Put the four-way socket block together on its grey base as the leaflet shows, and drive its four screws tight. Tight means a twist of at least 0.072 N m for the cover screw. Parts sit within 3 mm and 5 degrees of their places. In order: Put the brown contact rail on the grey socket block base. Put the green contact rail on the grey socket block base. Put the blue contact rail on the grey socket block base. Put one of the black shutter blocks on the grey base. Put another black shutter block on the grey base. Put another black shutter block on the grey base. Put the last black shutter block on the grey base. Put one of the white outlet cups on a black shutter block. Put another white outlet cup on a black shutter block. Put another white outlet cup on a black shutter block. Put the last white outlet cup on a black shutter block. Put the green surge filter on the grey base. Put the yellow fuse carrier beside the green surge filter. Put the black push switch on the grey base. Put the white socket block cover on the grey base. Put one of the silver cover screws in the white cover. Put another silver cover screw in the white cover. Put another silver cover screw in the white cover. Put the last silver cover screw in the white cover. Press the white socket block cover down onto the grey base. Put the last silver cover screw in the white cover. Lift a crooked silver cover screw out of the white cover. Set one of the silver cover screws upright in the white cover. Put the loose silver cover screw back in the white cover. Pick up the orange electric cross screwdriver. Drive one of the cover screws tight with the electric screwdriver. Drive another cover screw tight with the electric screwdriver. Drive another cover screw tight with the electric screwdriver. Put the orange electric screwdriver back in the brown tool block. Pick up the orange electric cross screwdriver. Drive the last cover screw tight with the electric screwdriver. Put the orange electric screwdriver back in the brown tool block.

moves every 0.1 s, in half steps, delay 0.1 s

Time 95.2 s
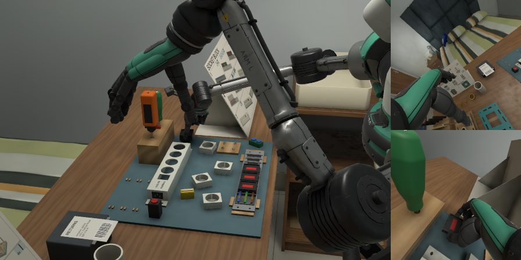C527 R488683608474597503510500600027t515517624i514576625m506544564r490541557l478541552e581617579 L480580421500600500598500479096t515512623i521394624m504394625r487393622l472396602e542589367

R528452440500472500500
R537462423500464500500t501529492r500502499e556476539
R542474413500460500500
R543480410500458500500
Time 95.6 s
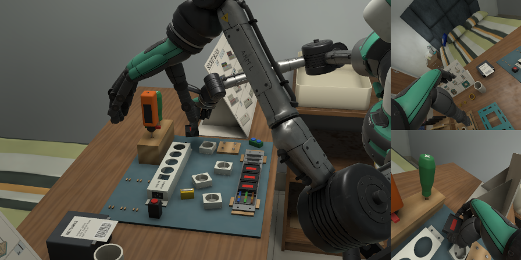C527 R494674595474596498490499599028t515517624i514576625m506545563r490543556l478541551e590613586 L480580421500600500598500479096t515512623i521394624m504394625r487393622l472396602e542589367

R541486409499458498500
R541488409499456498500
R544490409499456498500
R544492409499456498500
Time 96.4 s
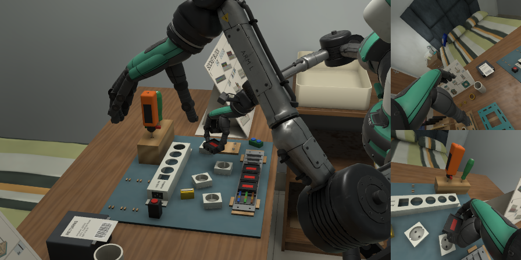C527 R510669557480597484437499577028t515517624i514576625m506545563r490543556l478541551e606609592 L480580420500600500598500479096t515512623i521394624m504394625r487393622l472396602e542590367

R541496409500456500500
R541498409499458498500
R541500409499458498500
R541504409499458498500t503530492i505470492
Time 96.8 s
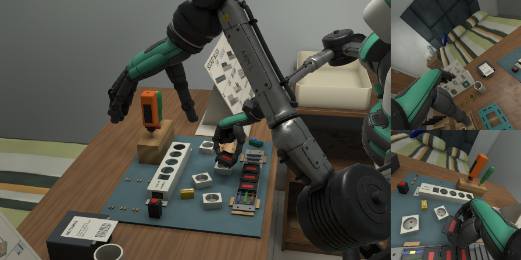C527 R518669539486597479417500555004t515533621i516558621m506545563r490543556l478541551e608609593 L480579420500600500598500479096t515512623i521394624m504394625r487393622l472396602e542590367

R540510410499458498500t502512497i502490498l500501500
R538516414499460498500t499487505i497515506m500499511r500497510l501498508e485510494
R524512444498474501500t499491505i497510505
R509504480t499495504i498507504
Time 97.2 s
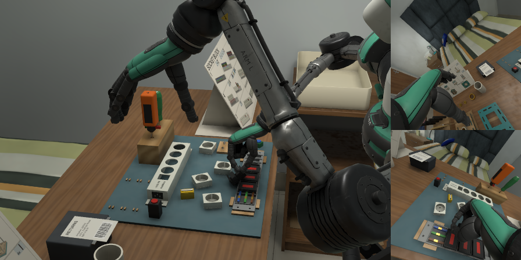C527 R526671521493597476405500530000t515536622i517558623m506543569r490541561l479540556e606611592 L480580420500600500598500478096t515512623i521394624m504394625r487393622l472396602e542590367

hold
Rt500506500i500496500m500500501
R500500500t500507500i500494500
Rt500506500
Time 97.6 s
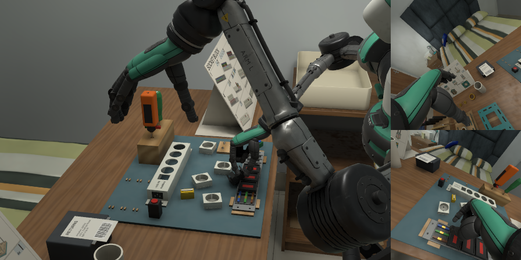C527 R527671520492597475404500528000t515536624i516559626m506543574r490540566l479539559e606611592 L480580421500600500598500478096t515512623i521394624m504394625r487393622l472396602e542590367

Rt500504500
Rt500500501i500501501m500500502
Rt499485503i499512503m499502515
Rt500468503i503532502m498518538
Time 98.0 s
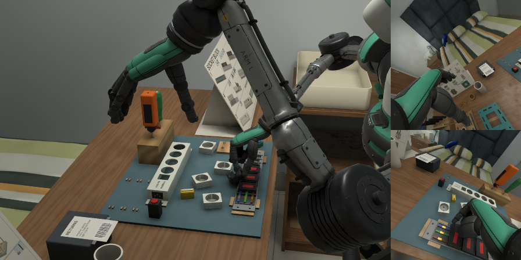C527 R526671520492597475404500529000t515539625i516557627m506543576r490540566l479539559e606611592 L480580420500600500598500479096t515512623i521394624m504394625r487393622l472396602e542590367

Rt501461500i506542498m498549546
Rt501463495i505530497m499559531
Rt500476495i505516497m502542510
Ri503511497m502519500
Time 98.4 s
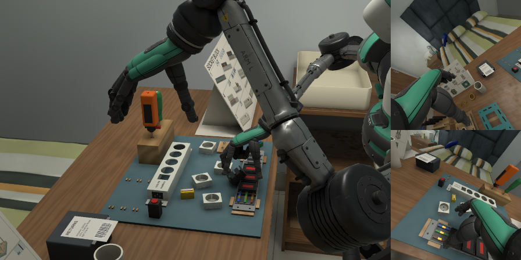C527 R526671520492597475404500529086t516495625i521597627m504596626r490540566l479539559e606611592 L480580420500600500598500479096t515512623i521394624m504394625r487393622l472396602e542590367

hold
Ri501507498
hold
Rt500505501i500499500m500498500
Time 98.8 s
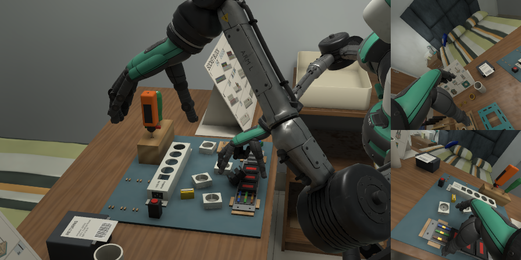C527 R526671520492597475404500529096t515488623i523606624m506606625r490540566l479539559e606611592 L480580420500600500598500479096t515512623i521394624m504394625r487393622l472396602e542590367

R500496503500504500500t500511501i500493501m500493500
R501492507502510499500t500516501i500488501m500488500
R501492514500524497500t500513500i500487500m501487500
R502498522501538494500t500513500i500489500m501488500
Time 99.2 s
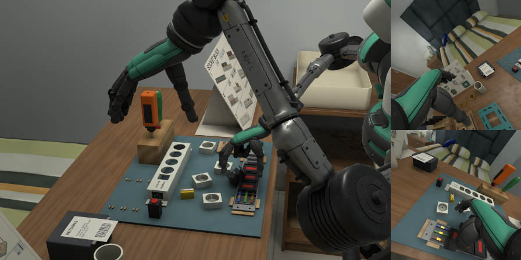C527 R527670521492597476406500533079t515502624i523595626m506596625r490540566l479539559e606611592 L480580420500600500598500479096t515512623i521394624m504394625r487393622l472396602e542590367

R501504530502550493500t500506500i500489500m500488500
R501508536501556492500t500505500i500495500m500495500
R499510537499560493500i500495500m500495500
R501512538498562491500t500505500i500499500m500499500e470514486
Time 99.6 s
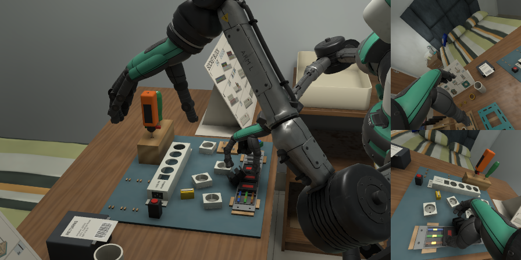C527 R527671527488597479423504563058t515511624i523584625m506584625r490540566l479539559e602614590 L480580420500600500598500479096t515512623i521394624m504394625r487393622l472396602e542590367

R502510537498562491500t500499500e469512484
R501510538498560491500t500503500i500498500m500498500
R500512534498556491500t500499500i500499500m500498500
R500514531496552493500
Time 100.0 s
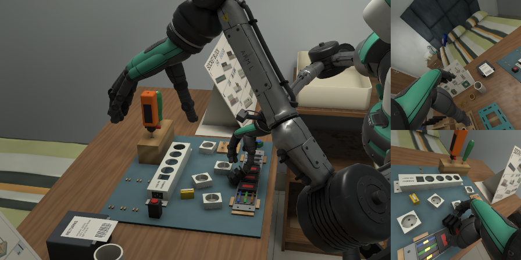C527 R527673535486598483456509589054t515513624i523582625m506582625r490540566l479539559e597616588 L480579420500600500598500478096t515512623i521394624m504394625r487393622l472396602e542590367

R500510526498542494500
R501510517499528496500
R502508509499516498500
R501504504500506500500
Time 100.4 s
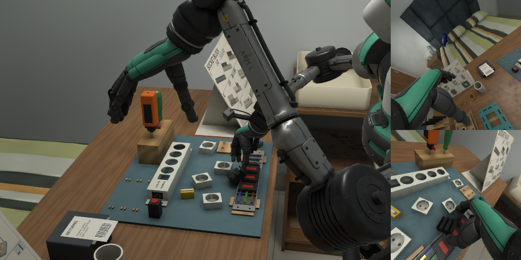C527 R527676540485598485481512597054t515512624i523581625m506581625r490540566l479539559e594619586 L480580421500600500598500479096t515512623i521394624m504394625r487393622l472396602e542590367

hold
hold
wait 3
R500500497
hold
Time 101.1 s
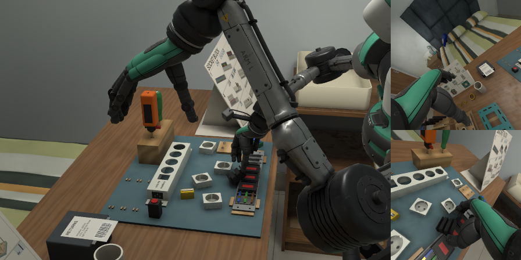C527 R527676540485598485482512598054t515512624i523581625m506581625r490540566l479539559e594620586 L480580420500600500598500479096t515512623i521394624m504394625r487393622l472396602e542590367

hold
R500498500
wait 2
R499512498500504497500
R497524497500508497500
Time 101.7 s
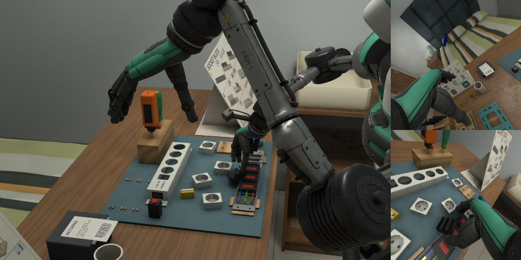C527 R527676540485598485482512598054t515512624i523581625m506581625r490540566l479539559e594620585 L480580420500600500598500479096t515512623i521394624m504394625r487393622l472396602e542590367

R499534496500506497500
R500532497500504497500
R500522500
hold
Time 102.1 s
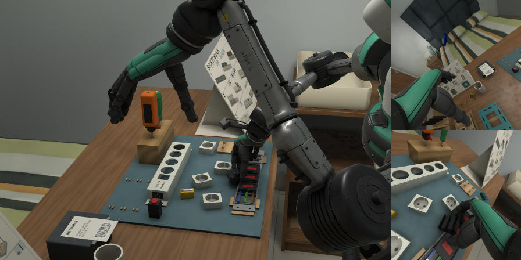C527 R527682539487598486487512598054t515512624i523581625m506581625r490540566l479539559e593623583 L480580420500600500598500479096t515512623i521394624m504394625r487393622l472396602e542590367

hold
Rt500503500i500497500m500497500
Rt500505500i500495500m500495500
Rm500495500
Rt500504500i500495500m500495500
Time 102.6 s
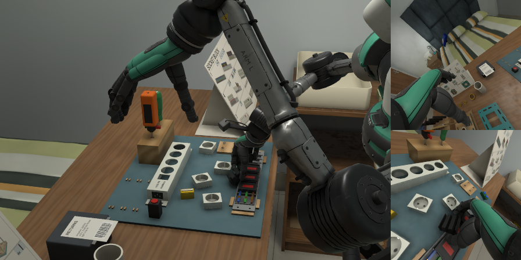C527 R527683539487598486487512598049t515515624i523579625m506579625r490540566l479539559e592623583 L480580420500600500598500479096t515512623i521394624m504394625r487393622l472396602e542590367

Rt500504500i500495500m500495500
Rt500504500i501500500m499500500
Rt500499500i500499500m500499500
Rt501510499i500494499m500494499r500500499l500500499
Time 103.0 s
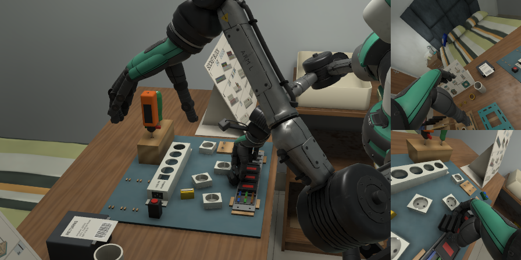C527 R527683540487598486487512598042t515518624i524576626m506575625r490540566l479539559e592623583 L480580421500600500598500478096t515512623i521394624m504394625r487393622l472396602e542590367

Rt501520496i499488498m500489497r500500497l500500497
Rt502528492i499485496m500486495
Ri498486497r500500497l501500497
Rt502528492i498484497m499485496r500500497
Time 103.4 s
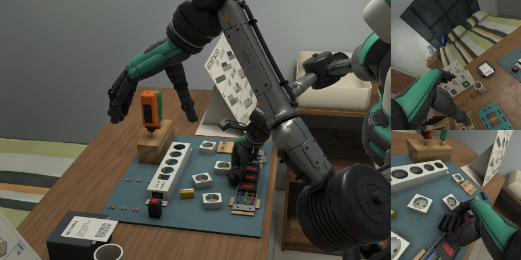C527 R527683539487598486487512598038t515520624i524574625m506574625r490540563l479539557e592623583 L480580421500600500598500479096t515512623i521394624m504394625r487393622l472396602e542590367

Rl501501498
Rr500500497l500501498
Rm500485495l500500498
Rr500501497l500500498
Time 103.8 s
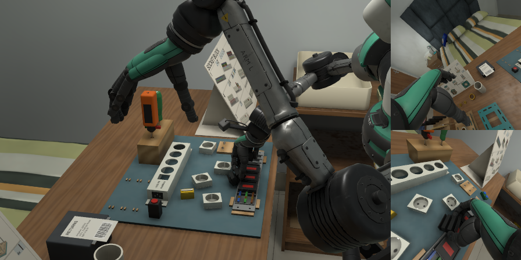C527 R527683539487598486487512598038t515521624i523574626m506573625r490540560l479540554e592623583 L480580421500600500598500479096t515512623i521394624m504394625r487393622l472396602e542590367

R502490499e497490503
R502476499
R499468498502496499500r500501499l500501499
R496472495502492496500
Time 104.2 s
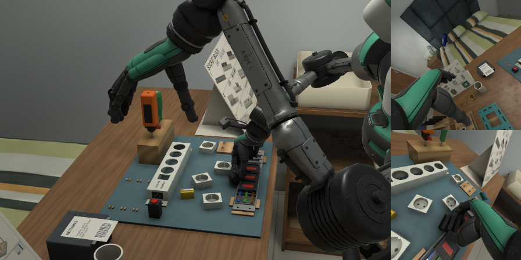C527 R527681539486598486487512598038t515520624i523574626m507573625r490541557l479540552e592621584 L480580421500600500598500478096t515512623i521394624m504394625r487393622l472396602e542590367

R489482493502482490500
R484492490504472483500r499501499l500501499
R481498487508462478500
R478498482512458477500
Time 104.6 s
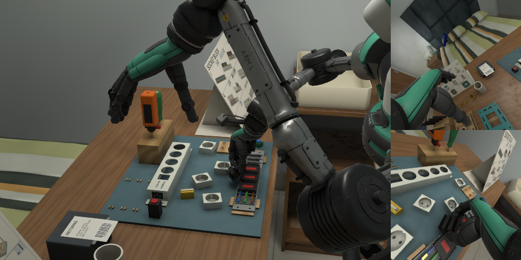C527 R525677538495599487476512596038t515520624i523574626m507573625r490542556l478541551e590620583 L480580420500600500598500479096t515512623i521394624m504394625r487393622l472396602e542590367

R476500481514454476500
R478500479516452476500
R478502479518452478500e460486476
R479502478519454479500
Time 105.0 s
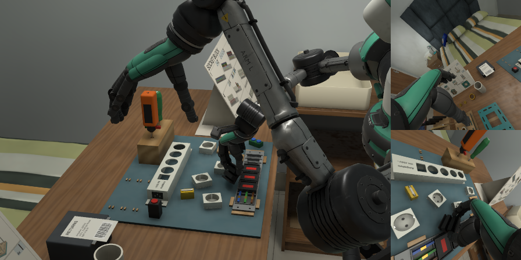C527 R521677535514599497449510586038t515520624i523574626m507573625r490542556l478542551e582619579 L480580420500600500598500479096t515512623i521394624m504394625r487393622l472396602e542590367

R479502478520454481500
R481502477523454484500
R479502478524454485500
R481504477525454487500
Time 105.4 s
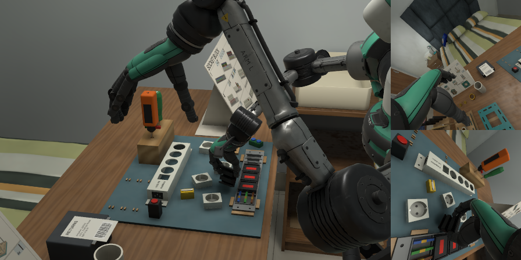C527 R517678531526595518425508566038t515520624i523574626m507573625r490542556l478542551e574617574 L480580421500600500598500479096t515512623i521394624m504394625r487393622l472396602e542590367

R481504477527454488500
R484506477526454491500
R484504477526454491500e474482478
R484506477526454494500
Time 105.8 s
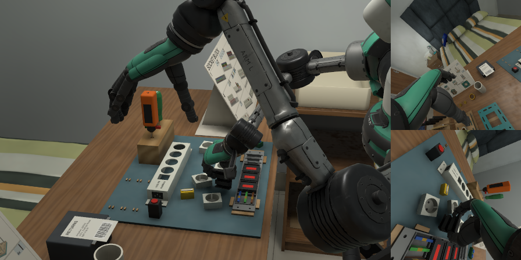C527 R513678528525587543409506540038t515520624i523574626m507573625r490542556l478542551e568615568 L480580420500600500598500479096t515512623i521394624m504394625r487393622l472396602e542590367

R485506479526456497500
R488506482524460498500
R490506485520468499500
R494506489514476501500
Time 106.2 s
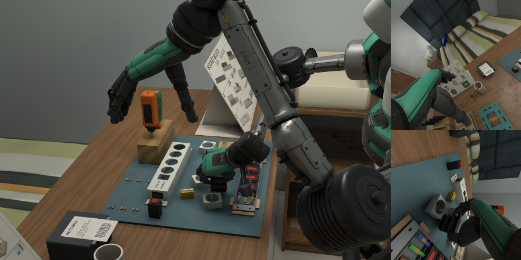C527 R510679524512576563401505512038t515520624i523574626m507573625r490542556l478542551e564613564 L480580420500600500598500479096t515512623i521394624m504394625r487393622l472396602e542590367

R498506494507486502500
R500504497504494502500t503528491r500501500
hold
R500500500500500500500
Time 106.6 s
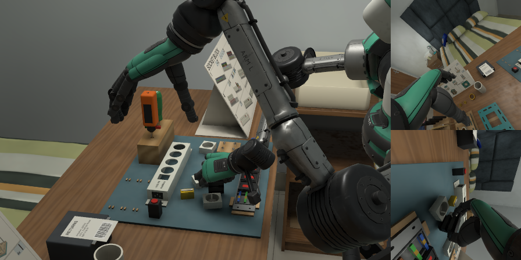C527 R508680523503572570400504500038t515520624i523574626m507573625r490543556l478542551e563613562 L480580420500600500598500479096t515512623i521394624m504394625r487393622l472396602e542590367

hold
R500500500
R500508500497498500500
R501516502
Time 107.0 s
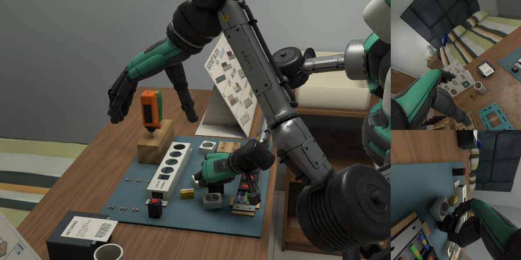C527 R508681523503572570400504500038t515520624i523574626m507573625r490543556l478542551e563613562 L480580420500600500598500479096t515512623i521394624m504394625r487393622l472396602e542590367

hold
R503506500499500498500
R502500499
hold
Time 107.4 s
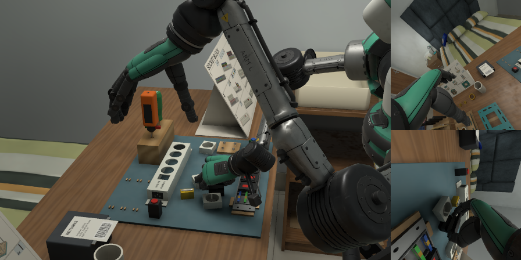C527 R509683523503573569400505499038t515520624i523574626m507573625r490543556l478542551e564614563 L480580420500600500598500479096t515512623i521394624m504394625r487393622l472396602e542590367

hold
R500500500t501515497i500492498m499493498
Rt499500500i500499500m500499500
Rt500499500i500501500m500501500
Rt500499500i500502500m500502500
